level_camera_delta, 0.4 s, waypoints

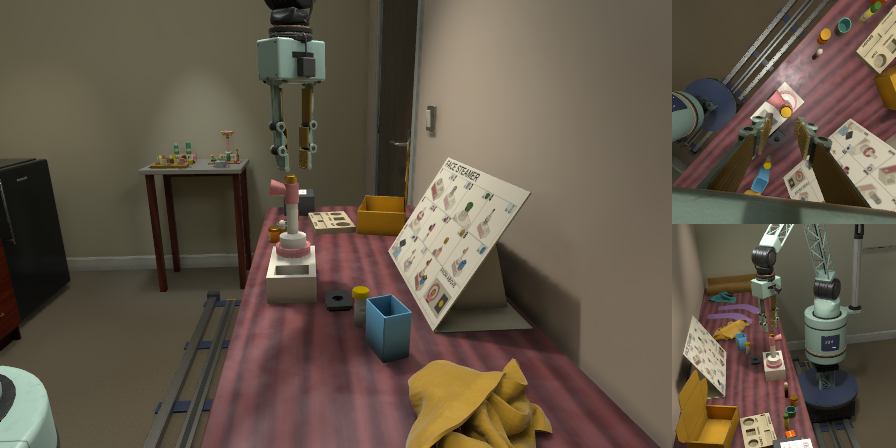R -91 136 935, 0 100 0, 76 0 65, 46. Base. Camera 423, 0 29 96, 100 0 0

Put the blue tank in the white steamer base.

R580547370501518500529 B500500500
